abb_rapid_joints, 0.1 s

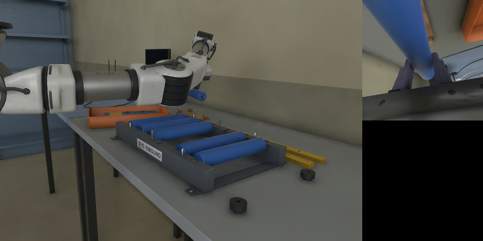R joints 6 87 -67 61 92 -78 -28, 863 366 905, 10 55 -83, -99 16 -1, 33. Torso joints 505. Base. Camera 342 -560 1043, 45 86 -24, 89 -46 2
MoveAbsJ [6.3,87.4,-66.9,61.1,91.7,-78.1,-28.1], vmax, fine, tool0;
g_MoveTo 33.0;
Set_torso [504.8];
Set_base [0.0,0.0,0.0];

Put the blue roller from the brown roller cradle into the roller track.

MoveAbsJ [15.9,85.6,-67.5,76.8,87.3,-77.2,-13.2], vmax, fine, tool0;
g_MoveTo 23.1;
